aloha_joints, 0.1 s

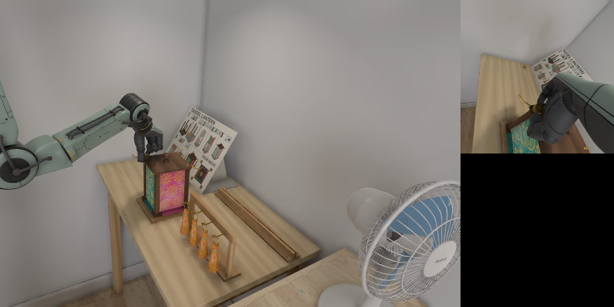R joints -29 1 109 20 -76 -30, 459 311 189, 3 4 -100, 49 87 4, 11, tips 22 34 128, 23 77 130, 8 52 89, -13 49 80. Torso joints 819. Base. Camera 340 -715 660, 37 84 -39, 93 -36 10
[-0.513, 0.021, 1.911, 0.344, -1.330, -0.526, 0.10, 0.022, 0.034, 0.128, 0.023, 0.077, 0.130, 0.008, 0.052, 0.089, -0.013, 0.049, 0.080, 0.819, 0.000, 0.000, 0.000]

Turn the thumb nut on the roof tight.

[-0.513, 0.022, 1.910, 0.344, -1.329, -0.526, 0.00, 0.022, 0.036, 0.127, 0.023, 0.075, 0.129, 0.008, 0.052, 0.089, -0.013, 0.049, 0.079, 0.819, 0.000, 0.000, 0.000]
